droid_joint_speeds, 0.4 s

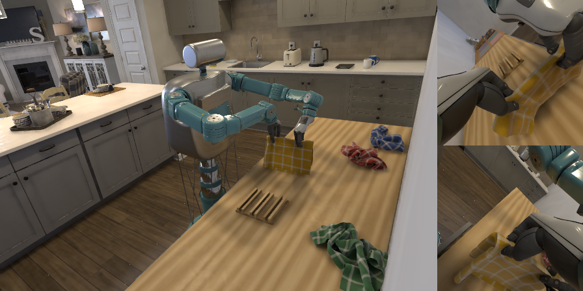R joints 85 22 -86 98 90 -55 -17, 425 40 1012, 1 0 -100, 2 100 0, 0, tips 14 36 124, 19 50 125, 4 50 126. L joints 79 13 -65 54 96 -77 -57, 560 35 1010, -2 0 -100, 4 100 0, 0, tips 13 -35 124, 21 -48 125, 4 -49 124. Torso joints 355. Base. Camera 985 -1141 1616, -56 71 -43, 81 57 -11

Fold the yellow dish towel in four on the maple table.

[0.07, 0.00, 0.06, 0.02, 0.06, -0.08, 0.03, 1.00, 0.000, 0.000, 0.000, 0.000, 0.000, 0.000, 0.000, 0.000, 0.000, 0.07, 0.01, 0.02, 0.03, 0.02, -0.06, 0.06, 1.00, 0.000, 0.000, 0.000, 0.000, 0.000, 0.000, 0.000, 0.000, 0.000, 0.000, 0.000, 0.000, 0.000]
